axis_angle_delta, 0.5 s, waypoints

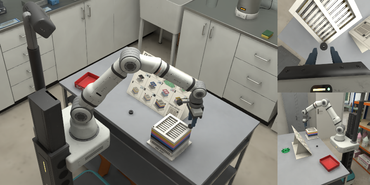R 457 -421 1032, 1 0 -100, 56 83 1, 40. Base. Camera -685 -1038 2283, 57 50 -65, 70 -72 6

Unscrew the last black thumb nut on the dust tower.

position: 0.1 0.1 -2.7; rotation: -0.85 0.21 0.49 0.4
base: 0.0 0.0 0.0
